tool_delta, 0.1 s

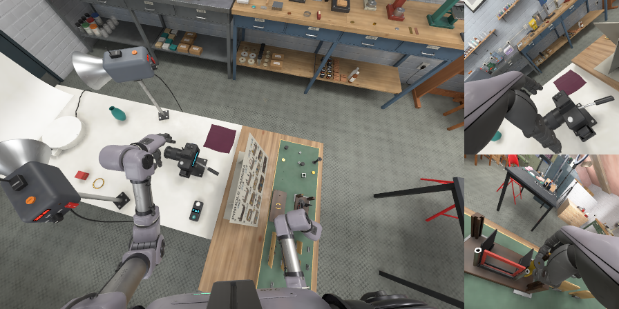R 368 849 -51, 3 100 -2, 92 -3 -40, 8, tips 15 30 124, 22 61 125, 5 45 62, -12 42 56, -28 39 51. L -286 620 251, 0 100 0, -29 0 -96, 96, tips 15 12 123, 26 -105 124, 5 -106 125, -16 -106 122, -40 -102 103. Base. Head -3 69. Camera 939, 0 93 36, 100 0 0

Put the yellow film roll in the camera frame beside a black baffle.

R500500503500500500492t502511497i499489496m500500500r500500500l500500500 L500500500 B500500500
